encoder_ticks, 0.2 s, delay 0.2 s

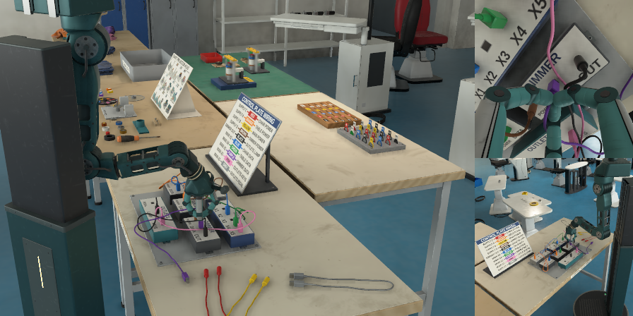R joints 51 -13 112 18 -63 153, 284 -204 899, 1 0 -100, -89 45 0, 0, tips 0 -10 137, 7 4 136, -7 4 138. Torso joints 828. Base. Camera -998 -1142 1744, 79 49 -37, 53 -85 0
2630,1903,3324,2250,1330,3787,0,0,-10,137,7,4,136,-7,4,138,828,0,0,2048

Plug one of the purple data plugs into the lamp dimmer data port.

2632,1905,3291,2251,1345,3778,8,0,6,124,-11,-6,118,16,-9,115,827,0,0,2048
